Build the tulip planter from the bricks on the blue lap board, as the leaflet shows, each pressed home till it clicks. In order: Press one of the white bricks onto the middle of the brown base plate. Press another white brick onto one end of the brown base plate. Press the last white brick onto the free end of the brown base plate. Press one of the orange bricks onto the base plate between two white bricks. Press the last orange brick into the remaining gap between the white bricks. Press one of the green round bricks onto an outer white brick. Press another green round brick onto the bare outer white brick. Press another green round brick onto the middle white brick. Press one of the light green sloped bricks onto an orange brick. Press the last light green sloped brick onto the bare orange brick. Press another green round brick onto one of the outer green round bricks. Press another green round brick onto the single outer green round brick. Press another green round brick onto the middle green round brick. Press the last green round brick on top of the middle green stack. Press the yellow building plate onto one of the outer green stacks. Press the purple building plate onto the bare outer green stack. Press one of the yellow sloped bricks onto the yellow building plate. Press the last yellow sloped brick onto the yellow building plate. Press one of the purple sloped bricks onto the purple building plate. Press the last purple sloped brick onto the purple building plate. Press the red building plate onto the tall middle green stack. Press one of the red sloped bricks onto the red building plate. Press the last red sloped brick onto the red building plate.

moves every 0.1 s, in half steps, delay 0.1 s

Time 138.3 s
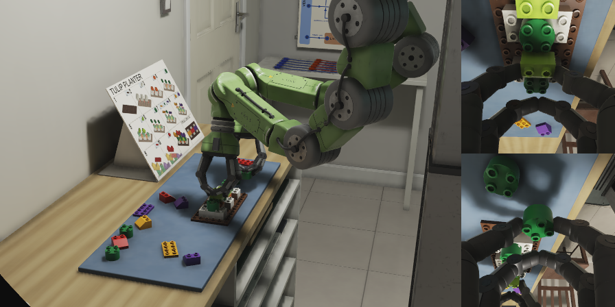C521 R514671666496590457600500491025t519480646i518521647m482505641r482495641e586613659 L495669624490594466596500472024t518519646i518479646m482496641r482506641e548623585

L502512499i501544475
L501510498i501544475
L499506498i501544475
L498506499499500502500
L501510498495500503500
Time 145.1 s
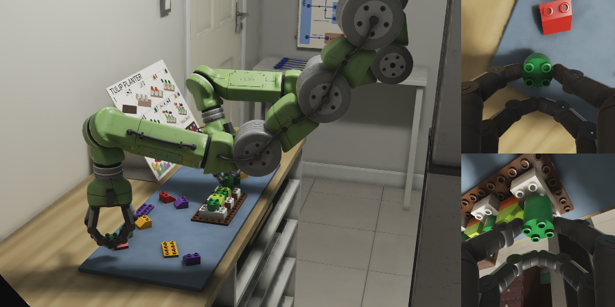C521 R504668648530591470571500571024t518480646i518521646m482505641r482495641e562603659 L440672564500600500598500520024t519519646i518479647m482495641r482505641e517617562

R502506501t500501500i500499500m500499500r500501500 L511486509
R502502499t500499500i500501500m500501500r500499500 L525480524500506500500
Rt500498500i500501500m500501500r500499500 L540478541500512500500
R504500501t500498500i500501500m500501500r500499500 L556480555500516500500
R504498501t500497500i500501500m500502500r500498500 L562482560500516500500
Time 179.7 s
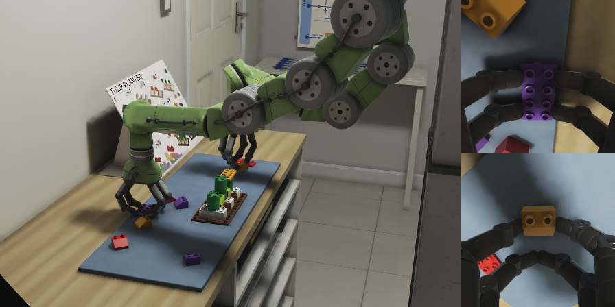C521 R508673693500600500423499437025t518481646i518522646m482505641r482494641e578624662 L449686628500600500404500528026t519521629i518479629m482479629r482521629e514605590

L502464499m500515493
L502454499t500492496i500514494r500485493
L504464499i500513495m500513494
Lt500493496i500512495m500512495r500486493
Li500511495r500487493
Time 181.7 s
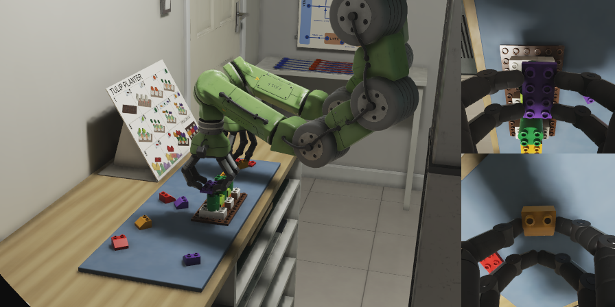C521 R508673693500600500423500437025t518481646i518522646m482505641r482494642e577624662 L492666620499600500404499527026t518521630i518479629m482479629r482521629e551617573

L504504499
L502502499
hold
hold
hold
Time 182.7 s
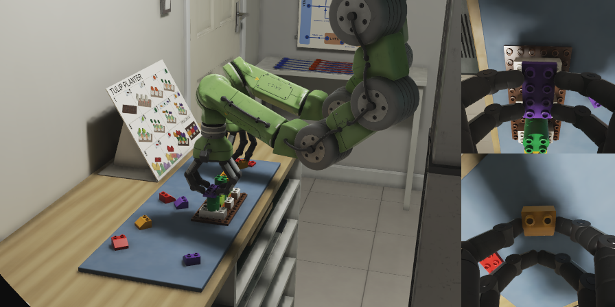C521 R508673693500600500423500437025t518481646i518522646m482505641r482494642e578624662 L493668620500600500404500527026t518521630i518479629m482479629r482521629e552618572

L503512497
L505518497
L505522497t500494497i500510496m500511495r500487494
L505524497t500493497i499511496m499513495r500486493
Lt500491497i500515494m500515494r500484493
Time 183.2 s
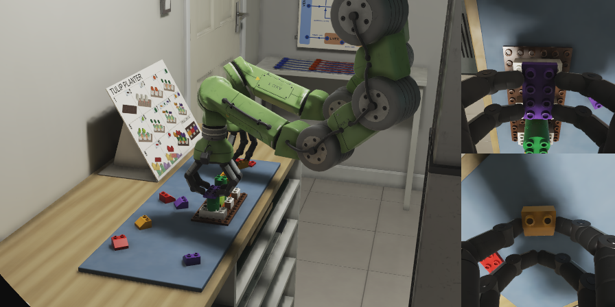C521 R508673693500600500423500437025t518481646i518522646m482505641r482494642e577624662 L493670620499600501404499527026t518522628i518479628m482479628r482521628e553619571

Lt500491496i500515493m500516493
Lr500483493
L503514497t500493497i500512495m500513495r500487495
L501508498t500498499i500504499m500505499r500495499
L501504498t500501500i500500501m500500501r500500501
L499502498i500499500m500499500r500501500
L499500498t500503500i500498500m500498500r500502500
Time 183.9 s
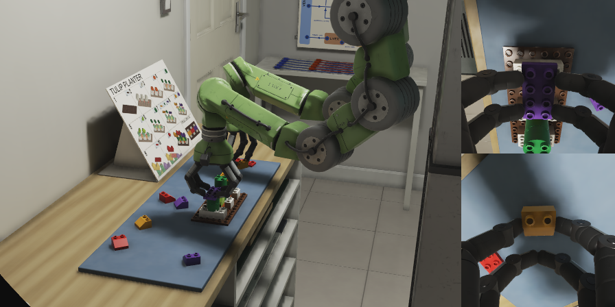C521 R508673693500600500423500437025t518481646i518522646m482505641r482494642e577624662 L493670620500600501404499527027t518522629i518479628m482479628r482521629e553619571

Lt500503500i500497500m500497500r500503500
Lt500506501i500493501m500493501r500507501
Lt500505501i500493501m500492501
Li500494502m500494502
Lt501502501r500503501
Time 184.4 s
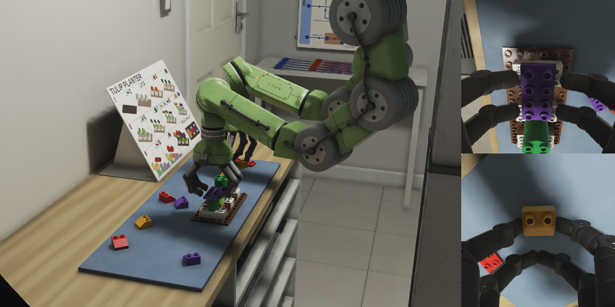C521 R508673693500600500423500437025t518481646i518522646m482505641r482494642e578624662 L493670620500600500404500527040t518528629i518473629m482472629r482527629e553619572

hold
R499496498500502500500 L502498499
R501484498 L502490499
R500470492500504500500 L501478498
R497456472500518500500 L495470497500504500500
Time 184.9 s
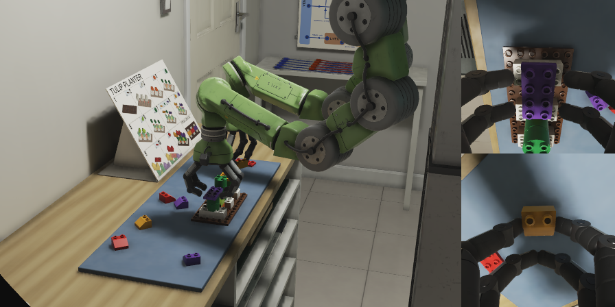C521 R508672693500600500422500437025t518481646i518522646m482505641r482494642e577624662 L493669620500600500404500527043t519530630i518471630m482470630r482529630e553619572

R495448450500532500500 L484468494500510500500t500499500m500501500
R492454432500542500500 L455478485500526500500
R489464422500550500500 L426490479500544500500
R488476416498554499500 L411504477500552500500
R489484414498554499500 L408516475500554500500
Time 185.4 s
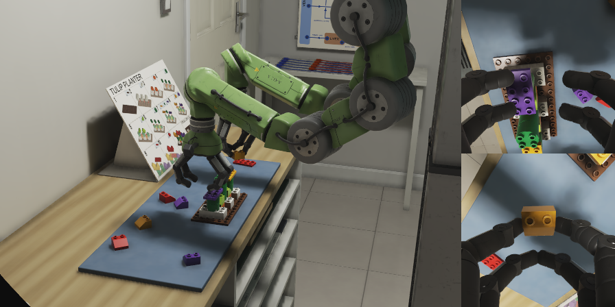C521 R506661680500600500407500463025t518481646i518522646m482505641r482494642e577622660 L484663617500600500410500544042t519529630i518471630m482471630r482529630e546615574

R489490414498556501500 L410526475500552500500
R490494416498556501500 L415534477501550502500
R491498420498554501500 L422542480501546504500
R493504427498546501500 L433548481501540504500
R495510452498532501500 L457542487501528502500
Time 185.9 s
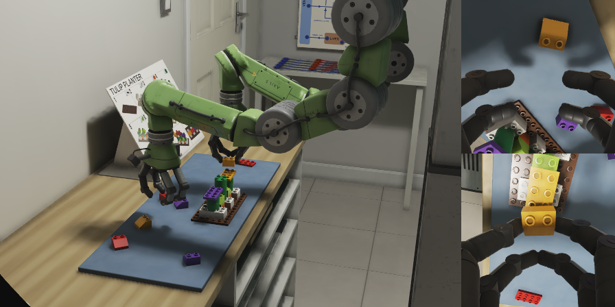C521 R503658658500600499401500511025t518481646i518522646m482505641r482494642e575623655 L461671611501600500439501579042t519529630i518471630m482471630r482529630e530611578

R498512476498516501500 L480532495501514502500
R502508491 L496518499
hold
R504500501500500500500
hold
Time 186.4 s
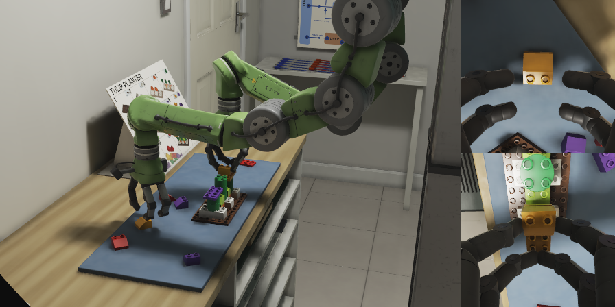C521 R502661651499600499403500526025t518481646i518522646m482505641r482494642e575626654 L455678610500600500449500586042t519529630i518471630m482471630r482529630e525610578

hold
R500498500
hold
L502500501
hold
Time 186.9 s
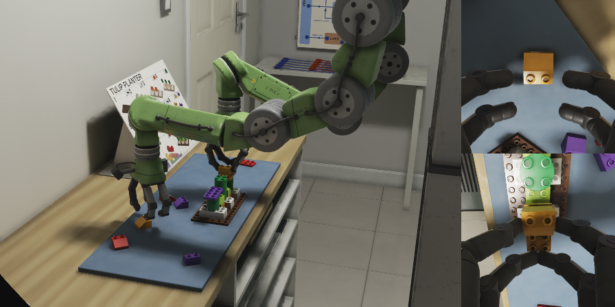C521 R502661651499600499404500526025t518481646i518522646m482505641r482494642e574626654 L455678610500600500449500586042t519529630i518471630m482471630r482529630e525611578

hold
hold
L502514499
R502500499 L502528499
R502502501 L502530499
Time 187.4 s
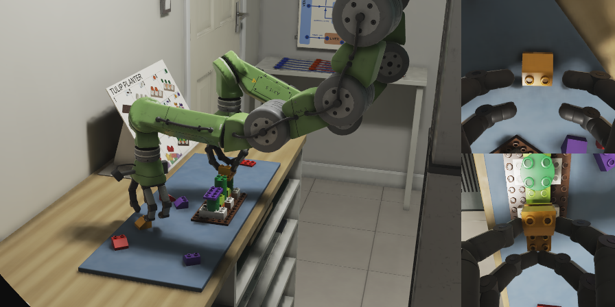C521 R502661651499600499404500526025t518481646i518522646m482505641r482494642e574626654 L455680610500600500449500586042t519529630i518471630m482471630r482529630e525611578

R501506502 L502522499t500497500i500503500m500503500r500498500
R502506501 L502512499t500492500i500508500m500508500r500492500
R502506499 Lt500488500i500512500m500512500r500488500
Re502494499 L502500499i500512500m500512500r500488500e498502501
R501502496 L502502499t500499500i500505500m500512500r500488500e496502501
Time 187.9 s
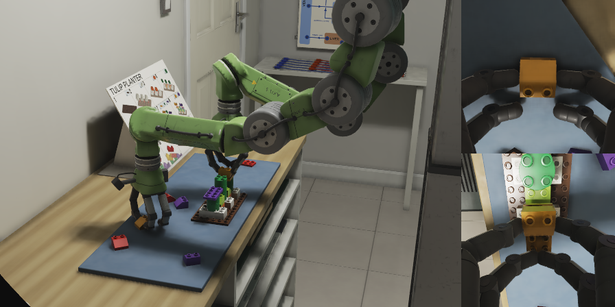C521 R502662652499600499404500526025t518481646i518522646m482505641r482494642e575626654 L455685610500600500449500586028t519521631i518477631m482479631r482521630e525612579

R501502498 L502502499t500503499i500505498m500502499r500499499e496500501
R502502499 L502498499t500498496i500512493m500506495r500494495e498500501
R502506501 L500492500t500492495i500518490m500511491r500489492e498496501
R505510503 L500482500t500489494i500518490m500513491r500487492
R505516503 L502466499t500485494i500520491m500513494r500487494
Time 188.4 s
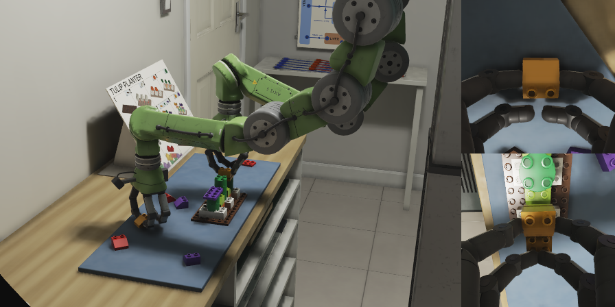C521 R502663651499600499404499526025t518481646i518522646m482505641r482494642e575626654 L455683610500600500449500586026t519523629i518481629m482494623r482507624e525612579

R507520502 L502454499t499484494i500521491m500508498r500492498
L500464500
R505514503 Li500522489r500492496
R505514503
Lt501486492i500523487r500492495
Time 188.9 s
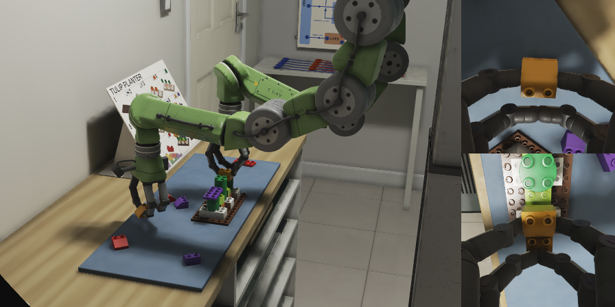C521 R502664651498600498404499526025t518481646i518522646m482505641r482494642e576627654 L455677610500600500449500586025t517521631i518480631m482495625r482507626e525610578

Rt500517493i500474490m500488494r500512494
R502508501t500506498i500491497m500496498r500504498
R502504499t500499500i500500501m500501500r500499500
R502502499t500499500i500501500m500501500r500499500
R502500499t500499500i500502500m500502500r500498500
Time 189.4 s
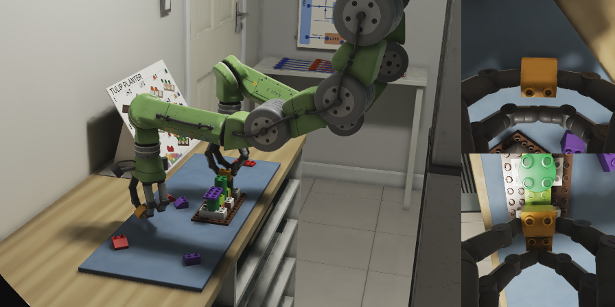C521 R502664651499600498404500526029t518479646i518523646m482506642r482492642e575626654 L455677610500600500449500586025t519521631i518480631m482495625r482507626e525610578

R502498499t500498500i500502500m500502500r500498500
R502494499t500495500i500505500m500508501r500492501
R502476499t500490500i500508500m500517503r500484503
R502458499500496500500t500493500i500506500m500518504r500483504
R496458501502466499500t500497500i500502500m500514503r500487503
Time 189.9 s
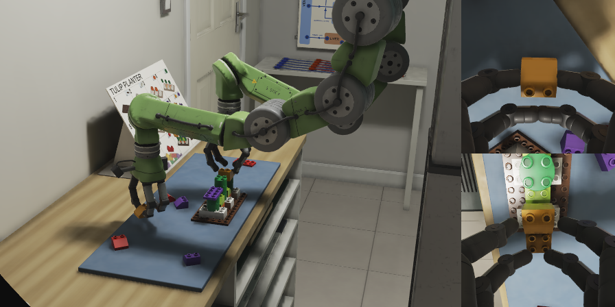C521 R502659651499600499403500525044t518470646i518530646m482520644r482479645e575624654 L455677610500600500449500586025t519521631i518480631m482495625r482507626e525610578

R493468504504434499500t500501500i500499500m500508502r500492502
R491480505504418501500m500504501
R489488505504414501500
R489492505502414501500
R491494505502414499500m500501500r500499500
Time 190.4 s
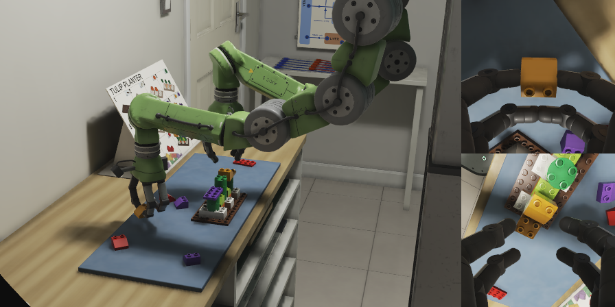C521 R499654653499600502406500465043t518471646i518529646m482528646r482472647e573619654 L455677610500600500449500586025t519521631i518480631m482495625r482507626e525610578

R491496506502414501500
R489496507502414501500
R489498507501414502500
R489498505501414504500
R491500505501414504500
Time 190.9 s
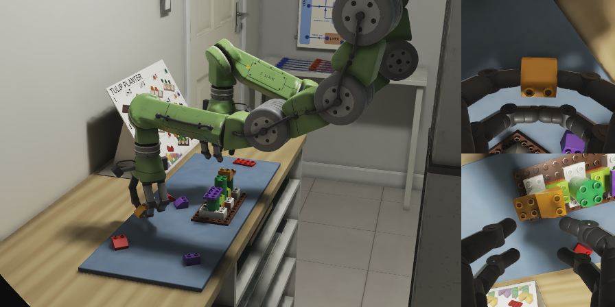C521 R496654654497600501457500409043t518471646i518529646m482529646r482471647e571616654 L455677610500600500449500586025t519521631i518480631m482495625r482507626e525610578

R491500506501414504500
R489500507501414504500
R489500505501414502500
R489500505499414502500
R491500506499414502500 L502498499
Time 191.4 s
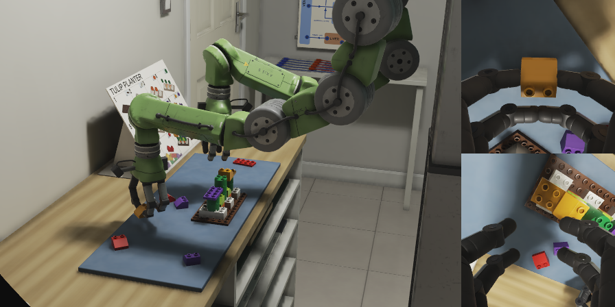C521 R493654656495600497540499409043t518471646i518529646m482529646r482471647e570613655 L455677610500600500449500586025t519521631i518480631m482495625r482507626e525610578

R491502506499414504500
R491502505499414502500
R489502507499414502500
R488502508499414502500
R489504505497414503500 Lt500487493i499524486
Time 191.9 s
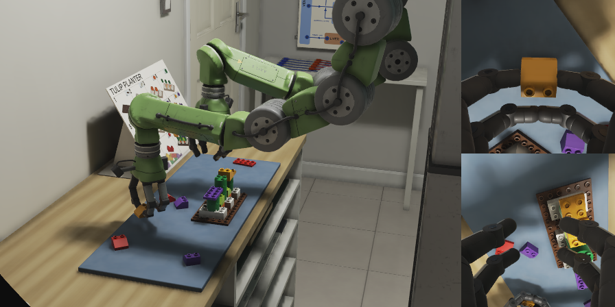C521 R489655657497600492593500463043t518471646i518529646m482529646r482471647e567609657 L455677610500600500449500586025t519521631i518480631m482495625r482507626e525610578

R489504505496414501500
R489504505498414501500
R489506507498414501500
R489506505498412501500
R489506505498412501500
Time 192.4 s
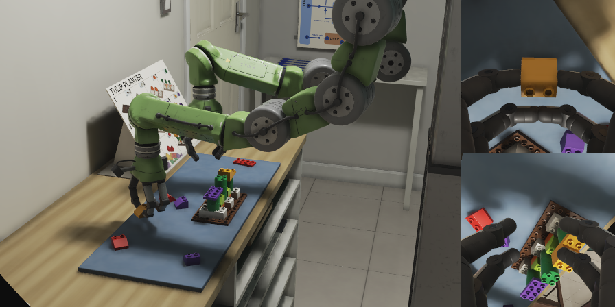C521 R487657659504599490595499532043t518471646i518529646m482529646r482471647e561605658 L455677610500600500449500586025t519521631i518480631m482495625r482507626e526610578

R489508505498414499500
R489508505498414499500
R488510503497414497500
R488510503496416493500
R489514505494416487500e442448499 Le496500501
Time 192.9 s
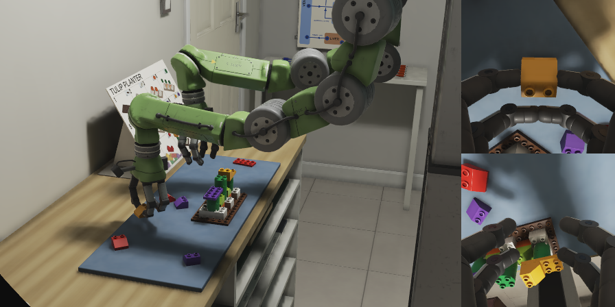C521 R483659660514599494545499589043t518471646i518529646m482529646r482471647e553598658 L455677610500600500449500586025t519521631i518480631m482495625r482507626e526610578

R489516505495418481500e434460495
R488520503498422476500e428484488 Le496498501
R490526501501428475500e431502483 Le496494501
R492526500503448481500
R498528501503470489500
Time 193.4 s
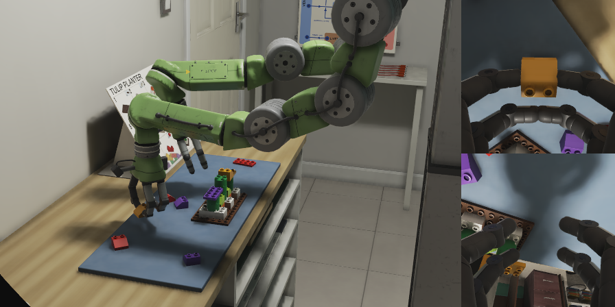C521 R480665661534594507478500597043t518471646i518529646m482529646r482471647e537591656 L455677610500600500449500586025t519521631i518480631m482495625r482507626e526610578

R500516500501486498500
R504504499500496500500
R504498501
R502498501
hold
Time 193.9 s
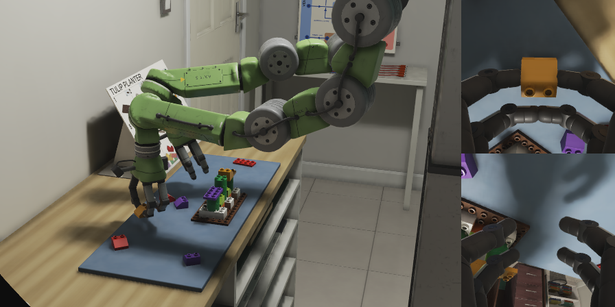C521 R480668662536593511469500595043t518471646i518529646m482529646r482471647e533591655 L455677610500600500449500586025t519521631i518480631m482495625r482507626e526610578

hold
hold
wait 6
R504498501
hold
hold
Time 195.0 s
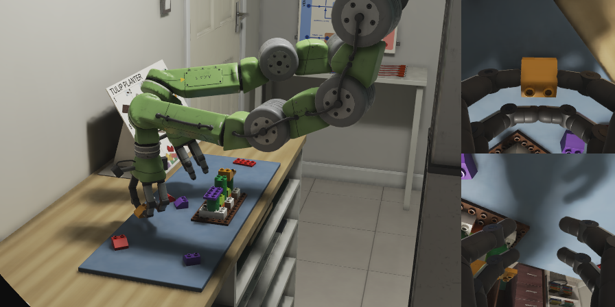C521 R480668662536593511469500595043t518471646i518529646m482529646r482471647e533591655 L455677610500600500449500586025t519521631i518480631m482495625r482507626e526610578

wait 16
R502498499501500502500
hold
R504498499
hold
hold
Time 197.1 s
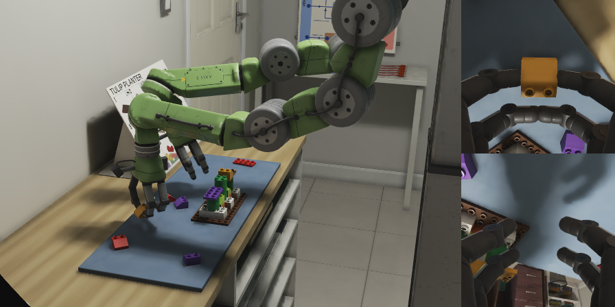C521 R480668662535593511469500595043t518471646i518529646m482529646r482471647e534592654 L455677610500600500449500586025t519521631i518480631m482495625r482507626e526610578

hold
Lt500487494i499524485
hold
hold
hold
hold
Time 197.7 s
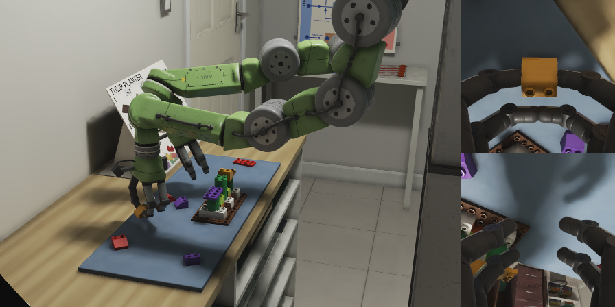C521 R480668662535593512469500595043t518471646i518529646m482529646r482471647e534592654 L455677610500600500449500586025t519521631i518480631m482495625r482507626e526610578

hold
hold
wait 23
R510494514501504502500 L510480508500496500500
R520492530499512504500 L520462520500492500500
R537494552499520511500 L542450540498482501500
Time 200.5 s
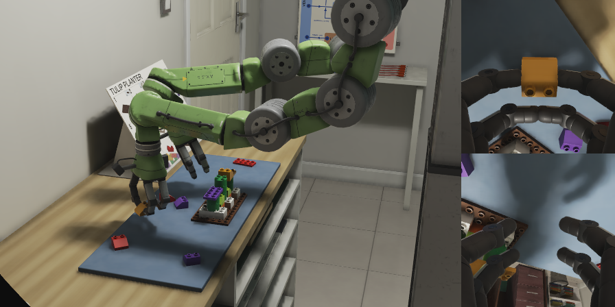C521 R482667664534593510473500596043t518471646i518529646m482529646r482471647e537592656 L456673612500600500447500585025t519521631i518480631m482495625r482507626e527610579

R551496573498528515500 L564446559498474501500
R558500584496532516500 L576448573498468501500
R556502584498534515500 L579456576500464500500
R555506582500534516500 L577464579500464500500
R554508583500534516500 L577470579500464500500
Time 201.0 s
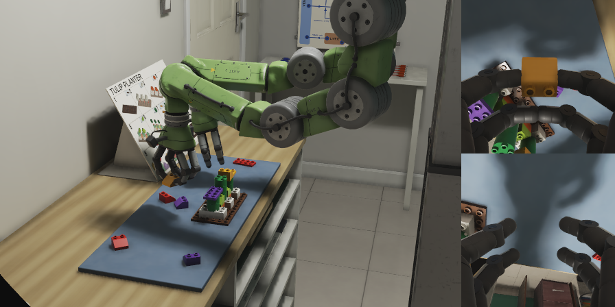C521 R495667684521598500501500600043t518471646i518529646m482529646r482471647e556600665 L474661630499600499425499566025t519521631i518480631m482495625r482507626e536610584

R554510583502534516500 L579472578500464500500
R555512580504534515500 L581478578499462498500
R554514579504532515500 L582484579499462498500
R554518579504532515500 L582494579499464498500
R551522573506530513500 L576510573500466500500
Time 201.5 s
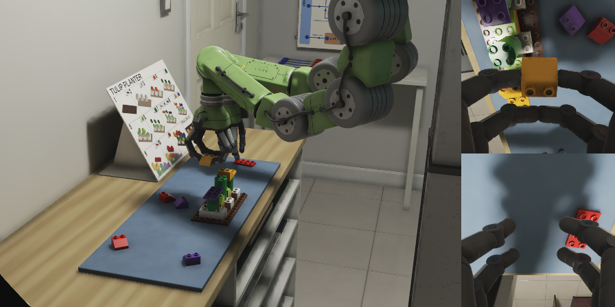C521 R507671704508600497528500596043t518471646i518529646m482529646r482471647e569605668 L493657648499600498409500541025t519521631i518480631m482495625r482507626e541610590

R544526563505526511500 L565528563500470500500
R528526542506518509500 L539536537500480500500
R516522521505510505500 L514534513
R506510507502504501500 L501522498
hold
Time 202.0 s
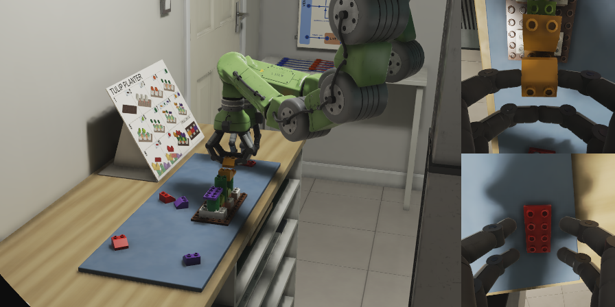C521 R515677716500600500544500590043t518471646i518529646m482529646r482471647e576611669 L504664660499600497403500524025t519521631i518480631m482495625r482507626e545613596

R501498498
hold
R501498498
hold
R499498496
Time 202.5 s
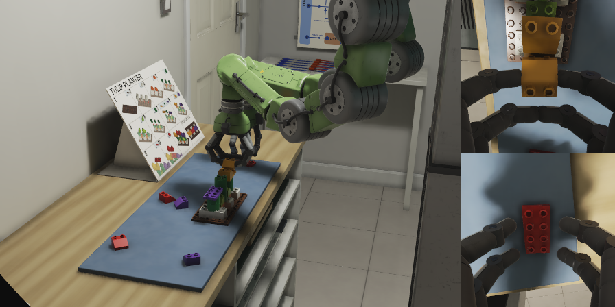C521 R515677716500600500544500590043t518471646i518529646m482529646r482471647e576611669 L504664660499600497403500524025t519521631i518480631m482495625r482507626e545613596

L501498496
R499498496
hold
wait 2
Rt500498501i500502501m500503501r500498501
Rt500487503i500513503m500513503r500487503
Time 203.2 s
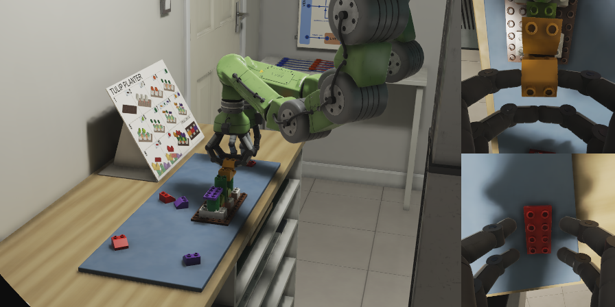C521 R514677716500600500544500590043t518471646i518530647m482529646r482471647e576611669 L504664659499600497403500524025t519521631i518480631m482495625r482507626e545613596

Rt500471504i500529504m500529504r500471504
Rt500464501i500538500m500535501r500461500
Rt500469497i500533497m500533497r500467497
Rt500482496
Rt500491497
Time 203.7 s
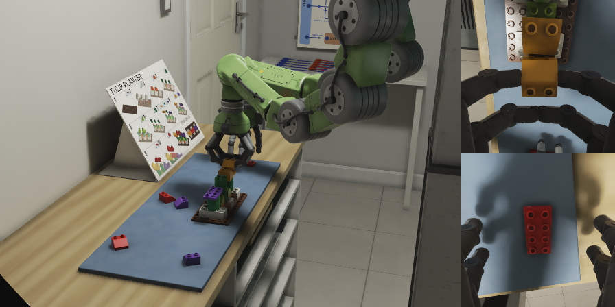C521 R514677716500600500544500590126t518429648i518571648m482570648r482429648e576611669 L504664659499600497403500524025t519521631i518480631m482495625r482507626e545613596

Rt500496499m500504499
Rt500499500 Lr500493495
Li500524486r500492495
Rt500511500i500495500m500494500r500505500 L501500498502502499500
Rt500512500i500489500m500488500r500510500 L501506498504504499500
